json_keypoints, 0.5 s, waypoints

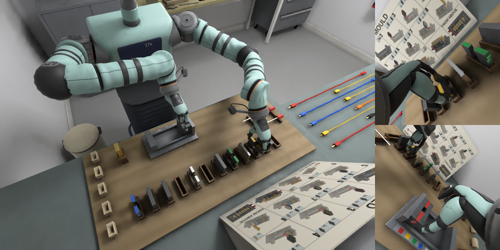R 485 17 113, 0 -1 -100, 100 1 0, 52, tips 12 -4 104, 12 84 105, 5 37 57. L 673 225 65, 1 0 -100, -100 -1 -1, 35, tips 13 -7 105, 13 -72 106, 5 -36 59. Camera 864 -145 646, -53 26 -81, 45 89 -1
{"right": {"points": [485.5, 18.9, 232.6, 449.6, 16.9, 112.7, 521.3, 17.5, 112.6], "thumb": [12.2, -3.9, 104.2], "index": [12.0, 83.9, 105.3], "middle": [5.3, 36.9, 56.6]}, "left": {"points": [672.6, 225.0, 184.9, 645.9, 224.9, 64.7, 700.7, 225.5, 65.1], "thumb": [12.9, -7.0, 104.7], "index": [13.1, -72.3, 105.6], "middle": [5.3, -36.5, 59.2]}}

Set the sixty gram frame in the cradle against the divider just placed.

{"right": {"points": [568.6, -45.7, 248.3, 531.6, -46.3, 128.4, 604.7, -45.5, 128.2], "thumb": [12.7, -5.5, 104.2], "index": [12.4, 84.2, 105.3], "middle": [5.3, 36.9, 61.6]}, "left": {"points": [673.0, 224.2, 184.8, 653.6, 224.3, 64.6, 693.7, 224.7, 64.9], "thumb": [13.9, -23.7, 102.7], "index": [14.1, -55.4, 103.6], "middle": [5.3, -36.5, 55.3]}}
